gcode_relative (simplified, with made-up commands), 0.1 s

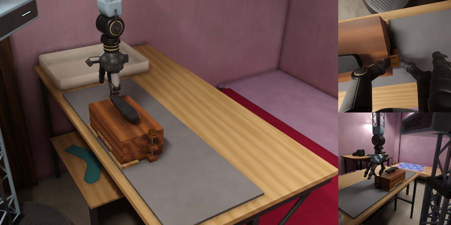R 394 337 148, -1 2 -100, -51 86 2, 21, tips 0 -23 175, 30 104 172, 0 21 178, -30 102 173. Camera 889 -1025 891, -16 85 -51, 98 20 2

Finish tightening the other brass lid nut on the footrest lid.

G91 G1 X0.0 Y0.0 Z0.0 A0.0 B-0.1 C-12.6 S6.2
M100 (ring) 0.0 -2.6 1.5
